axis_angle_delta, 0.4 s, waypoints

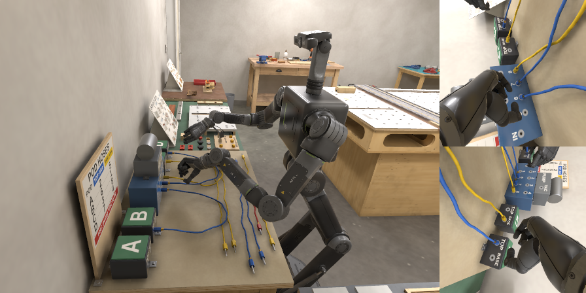R 513 -358 114, 74 -27 -61, 35 94 2, 13, tips 18 28 106, 17 67 107, 7 44 74, -10 40 66, -22 39 60. L 525 6 94, 68 27 -68, -38 92 -1, 14, tips 17 -26 107, 17 -67 108, 6 -43 74, -10 -40 66, -21 -39 59. Base. Camera 483 1093 784, -10 -90 -43, -99 9 5

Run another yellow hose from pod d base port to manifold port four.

right position: -5.7 -0.1 0.2; rotation: 0.10 0.08 -0.99 27.9; gripper: 1.2; thumb: 0.0 0.0 0.0; index: 0.0 0.0 0.0; middle: 0.0 0.0 -0.1; ring: 0.0 0.0 0.0; little: 0.0 0.0 0.0
left position: -6.0 9.3 1.2; rotation: -0.03 0.03 1.00 25.1; gripper: 1.3; thumb: 0.0 0.0 0.0; index: 0.0 0.0 0.0; middle: 0.0 0.0 0.0; ring: 0.0 0.0 0.0; little: 0.0 0.0 0.0
